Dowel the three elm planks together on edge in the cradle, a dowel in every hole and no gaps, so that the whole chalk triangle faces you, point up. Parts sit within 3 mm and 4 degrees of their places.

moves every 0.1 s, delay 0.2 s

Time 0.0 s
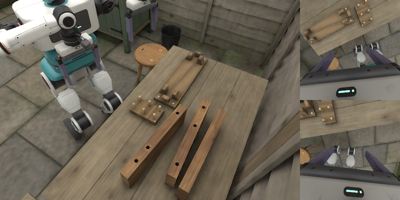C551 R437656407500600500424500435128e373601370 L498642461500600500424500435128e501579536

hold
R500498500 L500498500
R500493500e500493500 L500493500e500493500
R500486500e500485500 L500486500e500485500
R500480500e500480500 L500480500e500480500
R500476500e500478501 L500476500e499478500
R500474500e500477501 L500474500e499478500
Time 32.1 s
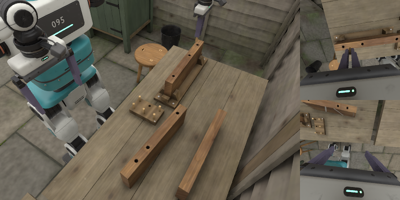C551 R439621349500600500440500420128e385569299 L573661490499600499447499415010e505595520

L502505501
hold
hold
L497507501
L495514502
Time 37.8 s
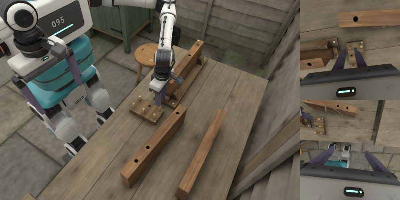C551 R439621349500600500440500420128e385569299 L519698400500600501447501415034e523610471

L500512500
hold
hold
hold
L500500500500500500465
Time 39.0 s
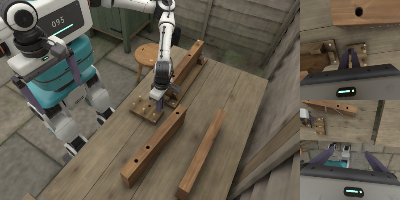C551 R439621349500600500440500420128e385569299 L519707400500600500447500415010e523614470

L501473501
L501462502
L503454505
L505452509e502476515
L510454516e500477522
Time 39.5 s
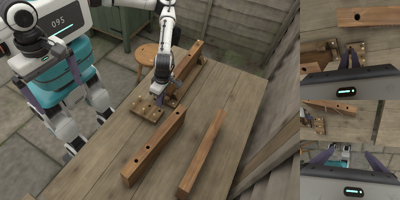C551 R439621349500600500440500420128e385569299 L520694401500600500447500415010e524607474

L514457523e498478527
L517463530
L520470535
L523476539
L525483541
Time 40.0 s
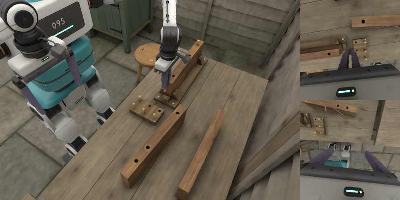C551 R439621348500600500440500420128e385570299 L527671412500600500447500415010e522597489

L526487542
L526491543e485496532
L527494544e484495529
L527495545
L527496544
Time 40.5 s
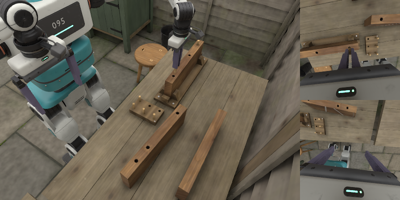C551 R439620349500600500440500420128e385569299 L541663435500600500447500415010e514594507

L527495544
L526496544
L526498544
L525501541
L521505534
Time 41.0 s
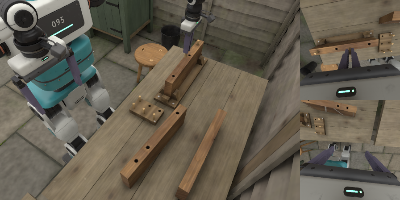C551 R439621349500600500440500420128e385569299 L555660459499600500447500415010e507595518

L514508522
L506507510
L501505502
hold
hold
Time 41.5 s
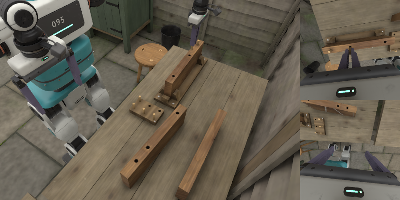C551 R439621349500600500440500420128e385569299 L563663472500600500447500415010e505596520

hold
L497507500
L495515501499499500500
L496518502
L499516501
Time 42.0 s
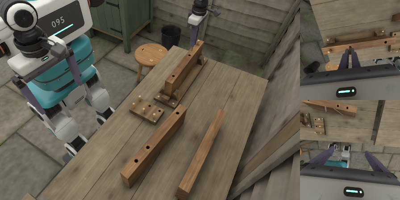C551 R439621349500600500440500420128e385569299 L562666472500600500447500415010e504596520

L500513500
L500511500
L500512500501500501500
L499514501
L499518502
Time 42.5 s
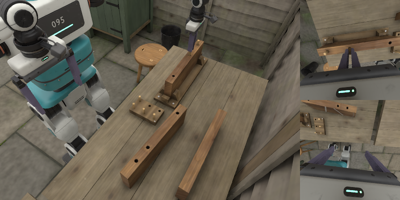C551 R439621349500600500440500420128e385569299 L562673472500600500447500415010e505597520

L498521502
L498522502
L498522502501500502500
L498520503
L498518503
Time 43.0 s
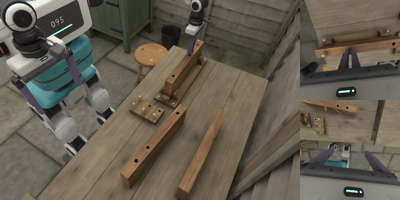C551 R439621348500600500440500420128e385569299 L562678472500600500448500415010e505598519

L498515503
hold
hold
hold
L499507502500500501524
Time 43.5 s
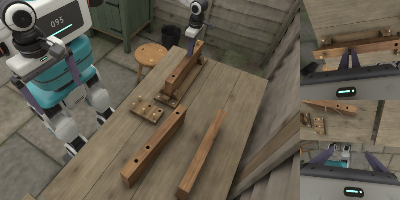C551 R438621348500600500440500420128e385569299 L562680472499600500448500415010e505598519

L499502500
L499501500500500500500
hold
hold
hold
hold
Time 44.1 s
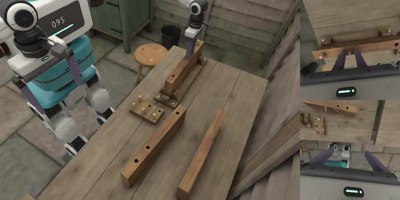C551 R439620349500600500440500420128e385569299 L561680472499600500448500415034e505598520

hold
L500487500
L500472500
L500459499
L498454496
L490461483
Re500500500 L482474469e506493493
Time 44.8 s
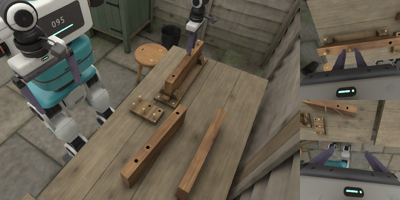C551 R439621349500600500440500420128e385569299 L561670472500600500448500415034e504597520

L477493460
L474508456
L473517456
L474518456
L474519456
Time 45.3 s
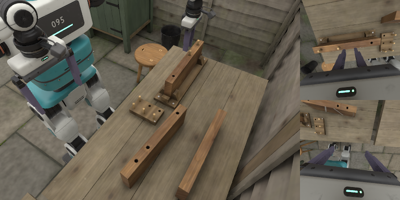C551 R439621349500600500440500420128e385569299 L550661453500600501448500415034e509595515

L474519455
L475518455e517502471
L475518456499501500500
L475518456
L474519456
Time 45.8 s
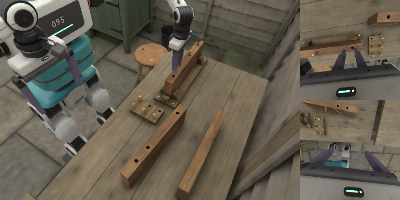C551 R439620349500600500440500420128e385569299 L536670429500600501448500415034e518597500

L474518456
L474518456e510508458
L475520456e507509456
L476521458e504511456
L477528462e501514460
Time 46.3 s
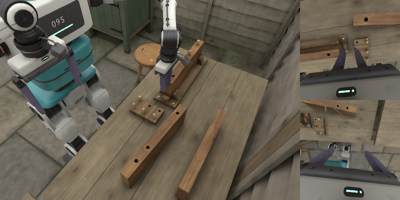C551 R439621349500600500440500420128e385569299 L522681405500600500447500415034e524602477

L481535468
L488540478
L494542489
L499534497
L500522499
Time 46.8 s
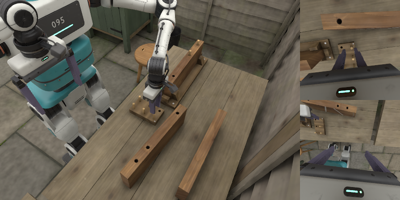C551 R439621348500600500440500420128e385569299 L512699389500600501447500415034e523612460

L500511500
hold
L501500500
hold
L500499500500500500465
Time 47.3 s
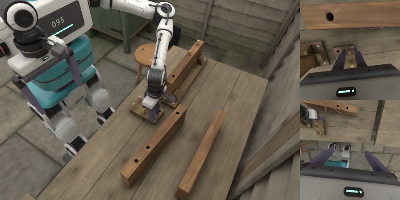C551 R439621349500600500440500420128e385569299 L512707389500600500447500415034e522616459

hold
L500500500
hold
hold
hold
L500498500
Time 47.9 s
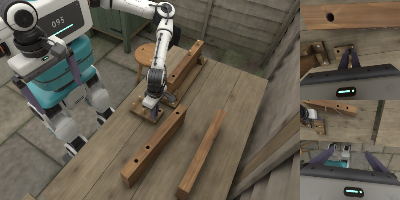C551 R439621349500600500440500420128e385569299 L512707388500600500447500415010e522615459

L500489500
L501477501
L505466508e505481511
L510459517e506475521
L515458526
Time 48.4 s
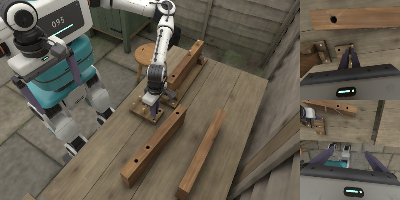C551 R439621348500600500440500420128e385569299 L513698390500600500447500415010e523611462

L518460533
L521462536
L522464537
L522466538
L522467539
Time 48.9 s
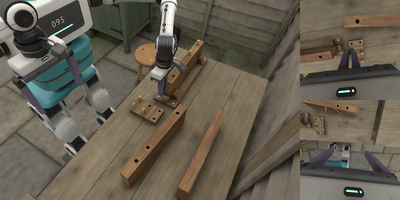C551 R439621349500600500440500420128e385569299 L523676407500600499447499415010e523600482

L523468540
L523471539e487488532
L520485534e489492525
L516498528
L510505516
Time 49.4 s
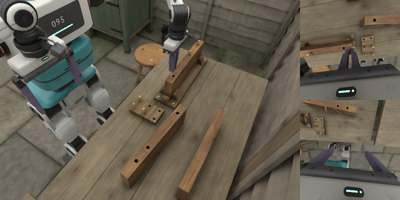C551 R439621349500600500440500420128e385569299 L535661427500600499447499415010e517594501

L504505505
L500504500
hold
hold
L500500500
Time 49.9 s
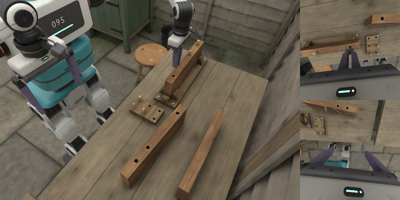C551 R439621349500600500440500420128e385569299 L537663431500600500447500415010e516595504

L500501500
L498508501
L496515502
L497517502
L499516501
L500513500
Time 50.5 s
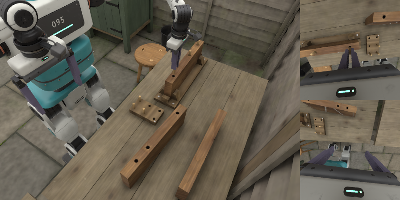C551 R439621349500600500440500420128e385569299 L536668432500600500447500415010e516596504

L500511500
L500512500
L499514501501500501500
L498517502
L498520503
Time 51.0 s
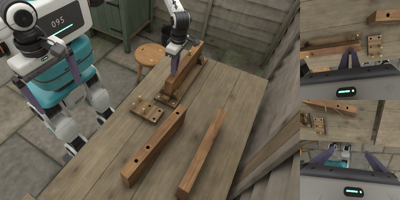C551 R439620349500600500440500420128e385569299 L536674432500600500447500415010e516598504

L498522503
L498521503
L498519503
L498517503502500502500
L498515503
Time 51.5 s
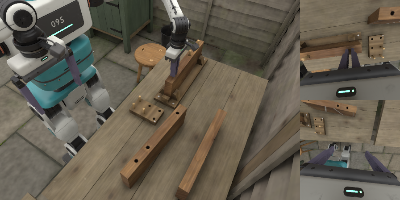C551 R439621349500600500440500420128e385569299 L536679432500600500447500415011e516599503

hold
hold
hold
L499507502500500500540
L499502501500500500540
L499501500500500500540
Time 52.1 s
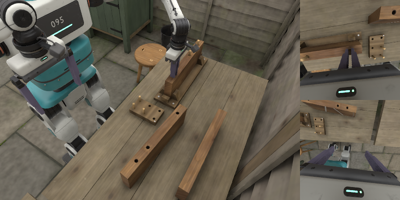C551 R439621349500600500440500420128e385569299 L536680432499600501447500415010e516600503

L499501500500500500540
L500500500500500500538
hold
hold
hold
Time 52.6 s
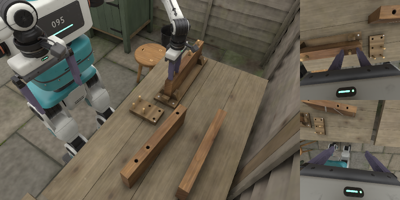C551 R439621349500600500440500420128e385569299 L536680432499600500447500415050e516600503

hold
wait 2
L500489500500503500500
L499478499500507500500
L497472491500512500500e503489496
L495474482500516500500
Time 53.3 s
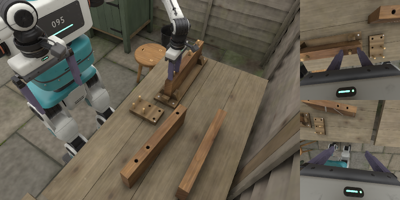C551 R439621349500600500440500420128e385569299 L536677432500600500444500417056e516599504

L493482473500518500500
L491490467500518500500
L491495465500519500500
L491498466500519500500
L491499467500518500500
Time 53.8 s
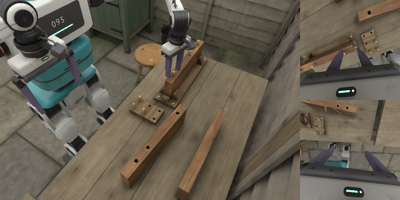C551 R439621349500600500440500420128e385569299 L533667419500600500422500438056e521596491

L492498468500518500500
L492498468500518500500e506497469
L491499468500518500500e504497470
L491498468499518500500e502498470
L492498468499518500500e501499471
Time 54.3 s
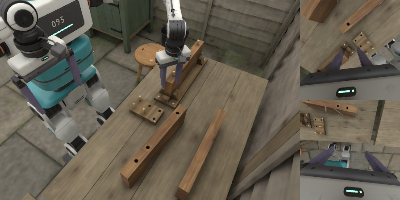C551 R439620349500600500440500420128e385569299 L528666402500600501405500469056e525595474

L492498468499518500500
L491498469500518500500
L491498468500518499500
L492499468499518499500
L492499468499518500500
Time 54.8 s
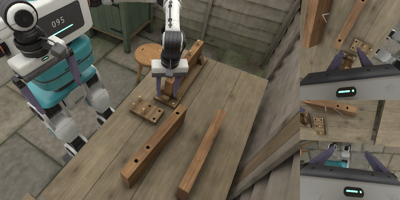C551 R439621349500600500440500420128e385569299 L523665384500600501400500503056e524595457

L491498467500519500500
L491498466500519500500
L491498465499518500500e489498468
L490499464499518500500e486497466
L490500464499518499500
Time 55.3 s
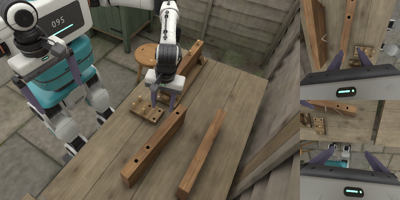C551 R439621348500600500440500420128e385569299 L518664366500600501407499537056e519595439

L492506468499516499500
L494511476499512500500
L497511487500507500500
L500507495
L500504499
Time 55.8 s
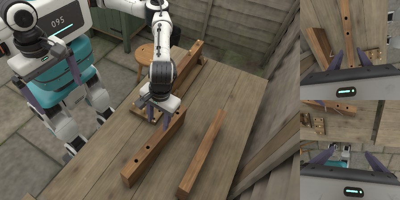C551 R439621348500600500440500420128e385569299 L514667350499600500421499562056e512597425

hold
hold
hold
L500509501
L501520501
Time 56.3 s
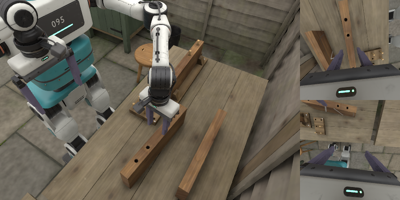C551 R439621349500600500440500420128e385569299 L514668350500600500422500562056e512597424

L501532501499500500500
L500539500
L500544500e496519497
L500544499
L500538499
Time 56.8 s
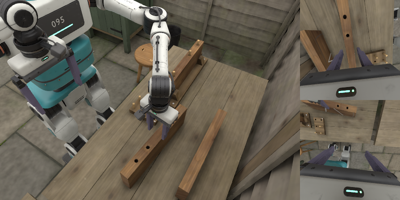C551 R439621349500600500440500420128e385569299 L514681350500600500422500562056e511604425

L500531500
L501523500
L500516500
L500508500
L500502500
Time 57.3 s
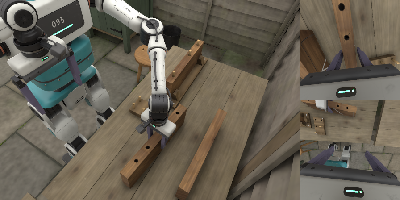C551 R439621349500600500440500420128e385569299 L514701350500600500422500562056e507614423

hold
L500500500
L500500500500500500460
L500500500500500500460
L500500500500500500460
hold
L500500500500500500460
